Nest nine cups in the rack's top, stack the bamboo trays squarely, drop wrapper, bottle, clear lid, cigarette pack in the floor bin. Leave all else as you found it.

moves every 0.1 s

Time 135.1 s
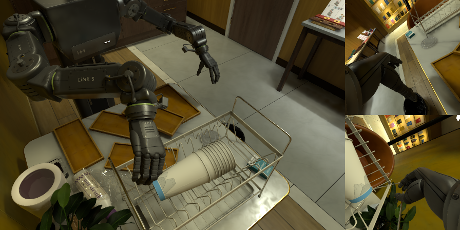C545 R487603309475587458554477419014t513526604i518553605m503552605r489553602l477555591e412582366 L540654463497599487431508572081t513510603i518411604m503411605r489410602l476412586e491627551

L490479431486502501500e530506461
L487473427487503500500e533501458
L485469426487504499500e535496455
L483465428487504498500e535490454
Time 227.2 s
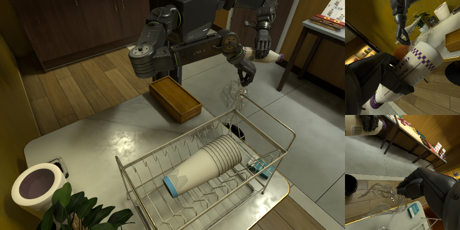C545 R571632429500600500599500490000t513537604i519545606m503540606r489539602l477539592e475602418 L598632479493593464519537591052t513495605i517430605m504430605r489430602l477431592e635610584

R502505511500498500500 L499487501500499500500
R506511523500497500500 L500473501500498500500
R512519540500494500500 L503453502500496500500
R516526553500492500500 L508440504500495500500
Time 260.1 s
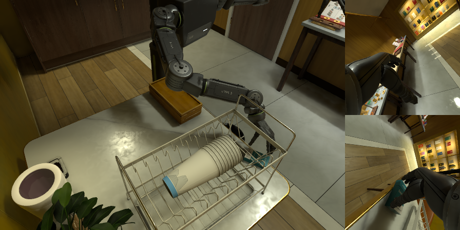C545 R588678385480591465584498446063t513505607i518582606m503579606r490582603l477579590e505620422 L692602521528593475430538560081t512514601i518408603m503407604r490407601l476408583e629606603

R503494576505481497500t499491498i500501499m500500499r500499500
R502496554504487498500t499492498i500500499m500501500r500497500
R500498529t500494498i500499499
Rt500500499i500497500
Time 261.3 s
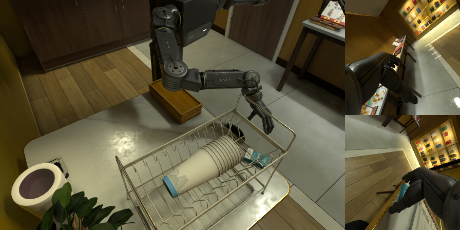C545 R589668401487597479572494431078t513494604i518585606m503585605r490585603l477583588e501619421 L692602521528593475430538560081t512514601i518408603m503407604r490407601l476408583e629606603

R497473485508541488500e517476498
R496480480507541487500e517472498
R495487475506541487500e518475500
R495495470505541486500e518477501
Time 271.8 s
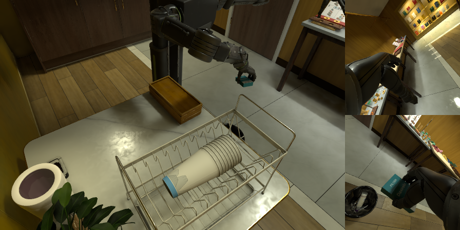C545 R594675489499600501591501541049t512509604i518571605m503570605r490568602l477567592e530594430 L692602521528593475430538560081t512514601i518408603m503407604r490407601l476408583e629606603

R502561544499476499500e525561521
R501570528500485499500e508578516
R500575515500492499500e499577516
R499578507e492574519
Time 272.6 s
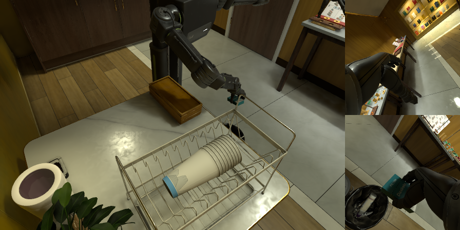C545 R595724501499600500580500560049t512509604i518571605m503570605r490568602l477567592e534635445 L692602521528593475430538560081t512514601i518408603m503407604r490407601l476408583e630606603

R498573500e506540544
R498560500e507531541
R499544500e509520536
R500525500e507511524
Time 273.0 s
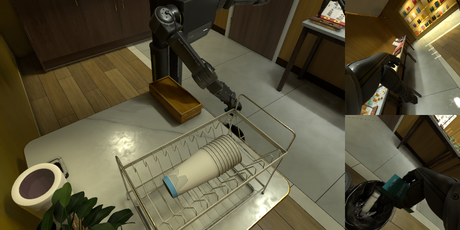C545 R595745501500600500580500560049t512509604i518571605m503570605r490568602l477567592e537646458 L692602521528593475430538560081t512514601i518408603m503407604r490407601l476408583e630606603

R501511500e504505513
Re501502505
hold
hold
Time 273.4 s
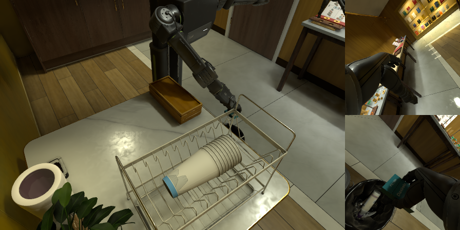C545 R596748501500600500580500560049t512509604i518571605m503570605r490568602l477567592e537647461 L692602521528593475430538560081t512514601i518408603m503407604r490407601l476408583e630606603

hold
Rt501516498l499500500
hold
Rt500508500i500496500m500498500r500499500
Rt499500500i500499500m500499500r500501500l501500500
R498498500t500499500i500501500m500501500l501501500e499501499
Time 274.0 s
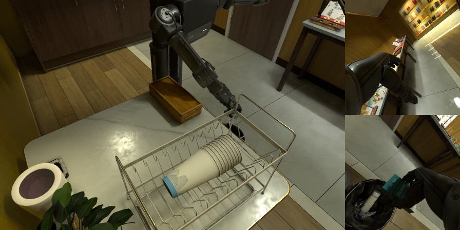C545 R596748501500600500580500560051t512508605i518571605m503570606r490569602l476567592e537647461 L692602521528593475430538560081t512514601i518408603m503407604r490407601l476408583e630606603

R498497500t500499500i500502500m500502500r500502500l501502500e498501498
R498492501500499500500t500499500i500503500m500503500r500503500l500503500e493502493
R498484501t500498500i500503500m500503500r500503500l500503500e489501485
R498471500t500492500i500508500m500508500r500509500l500511498
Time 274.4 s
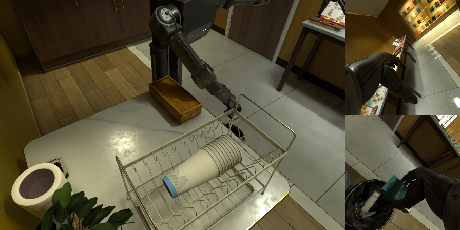C545 R595746501500600499580500561056t512506605i518575605m503573606r490572602l477570592e535648459 L692602521528593475430538560081t512514601i518408603m503407604r490407601l476408583e630606603

R499457500t500487500i500511500m500512500r500512500l499514496
R500447499t500486499i500512499m500513500r500513500l499513495
R500442500i500506499
R499447500r500506500l500504498
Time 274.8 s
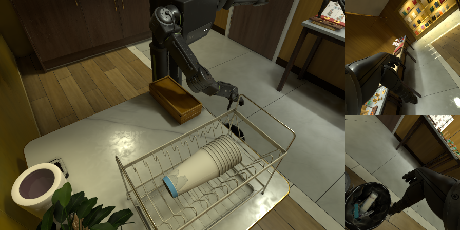C545 R596730501500600499579500561081t512491604i518588605m503587606r489586602l476586587e529644448 L692602521528593475430538560081t512514601i518408603m503407604r490407601l476408583e630606603

R499457500
R498471500
R498484501
hold
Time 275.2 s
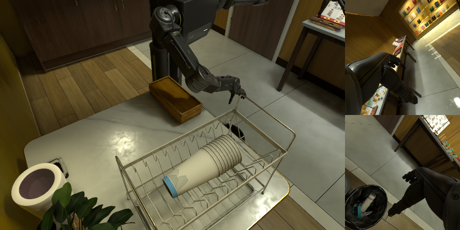C545 R595719501500600499579500561081t512490603i518588605m503588606r489589602l476587586e528640443 L692602521528593475430538560081t512514601i518408603m503407604r490407601l476408583e630606603

R499498500
hold
hold
hold
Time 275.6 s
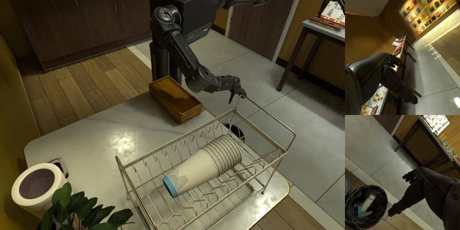C545 R595718501500600500579500561081t512490603i518588605m503588606r489589602l476587586e528639443 L692602521528593475430538560081t512514601i518408603m503407604r490407601l476408583e630606603

hold
hold
hold
hold
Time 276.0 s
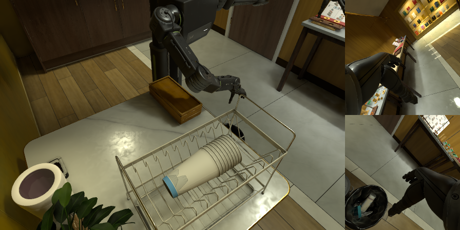C545 R595718501500600500579500561081t512490603i518588605m503588606r489589602l476587586e528639443 L692602521528593475430538560081t512514601i518408603m503407604r490407601l476408583e630606603

hold
hold
hold
hold
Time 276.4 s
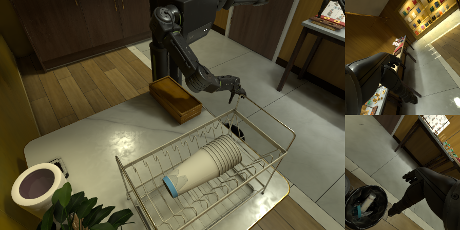C545 R595718501500600500579500561081t512490603i518588605m503588606r489589602l476587586e528639443 L692602521528593475430538560081t512514601i518408603m503407604r490407601l476408583e630606603

hold
hold
hold
hold
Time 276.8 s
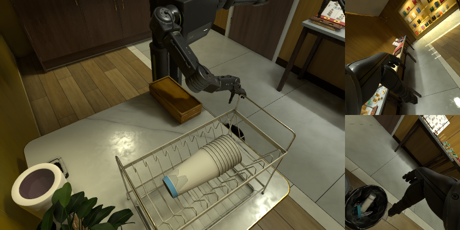C545 R595718501500600500579500561081t512490603i518588605m503588606r489589602l476587586e528639443 L692602521528593475430538560081t512514601i518408603m503407604r490407601l476408583e630606603

hold
hold
hold
hold
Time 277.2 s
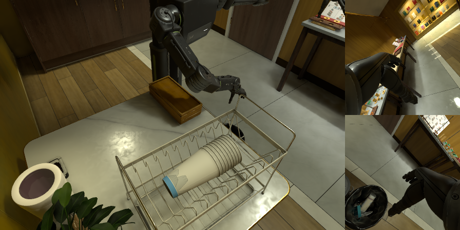C545 R595718501500600500579500561081t512490603i518588605m503588606r489589602l476587586e528639443 L692602521528593475430538560081t512514601i518408603m503407604r490407601l476408583e630606603

hold
hold
hold
hold
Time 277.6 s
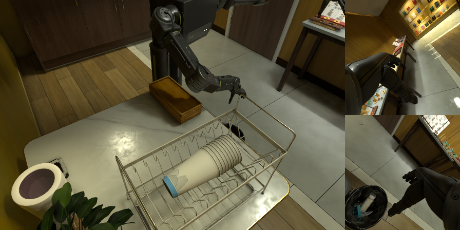C545 R595718501500600500579500561081t512490603i518588605m503588606r489589602l476587586e528639443 L692602521528593475430538560081t512514601i518408603m503407604r490407601l476408583e630606603

done
